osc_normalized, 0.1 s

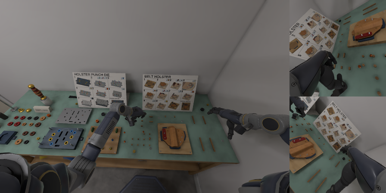R 408 -379 232, 0 0 -100, 94 34 0, 96, tips 15 -28 114, 22 121 114, 4 122 116, -12 122 112, -28 115 94. L 501 65 80, 0 0 -100, -59 81 0, 22, tips 16 -21 107, 17 -72 108, 6 -44 74, -10 -41 66, -21 -40 59. Base. Head 3 48. Camera 112 2 768, 67 4 -74, 5 -100 0

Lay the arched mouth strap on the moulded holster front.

[0.000, 0.000, 0.000, 0.000, 0.000, 0.000, -1.00, 0.000, 0.000, 0.000, 0.000, 0.000, 0.000, 0.000, 0.000, 0.000, 0.000, 0.000, 0.000, 0.000, 0.000, 0.000, 0.045, 0.117, 0.007, 0.011, 0.001, 0.097, 0.55, 0.000, 0.000, 0.000, 0.000, 0.000, 0.000, 0.000, 0.000, 0.000, 0.000, 0.000, 0.000, 0.000, 0.000, 0.000, 0.000, 0.000, 0.000, 0.000, 0.000]
